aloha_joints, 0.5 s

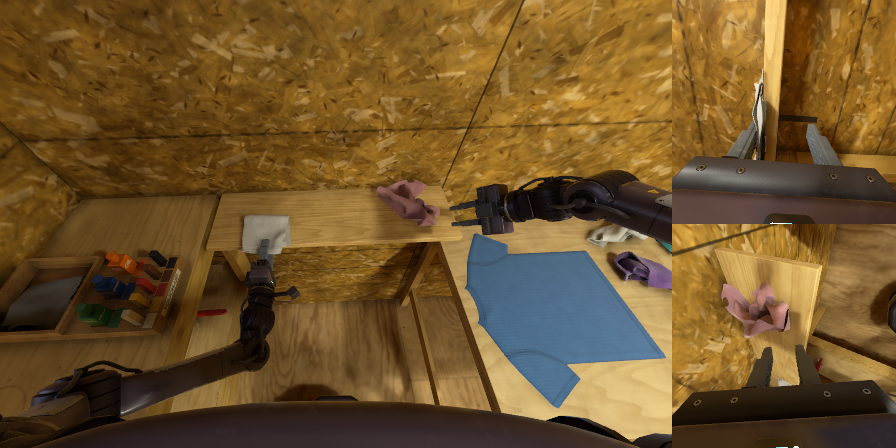R joints 99 72 -121 93 -28 20 -167, 570 -314 1111, 43 51 -74, -83 -9 -55, 30. L joints 17 32 -78 73 66 -11 -41, 553 201 973, 100 5 -5, -5 0 -100, 61. Torso joints 931. Base. Head 0 52. Camera 131 -2 1635, 62 0 -79, 0 -100 0
[0.289, 0.553, -1.359, 1.267, 1.150, -0.191, -0.713, 0.55, 1.725, 1.264, -2.115, 1.631, -0.495, 0.350, -2.908, 0.27, 0.931, 0.000, 0.000, 0.000, 0.000, 0.900]

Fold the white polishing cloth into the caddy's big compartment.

[0.273, 0.561, -1.364, 1.288, 1.165, -0.191, -0.726, 0.55, 1.725, 1.263, -2.115, 1.631, -0.495, 0.351, -2.908, 0.27, 0.931, 0.000, 0.000, 0.000, -0.001, 0.900]
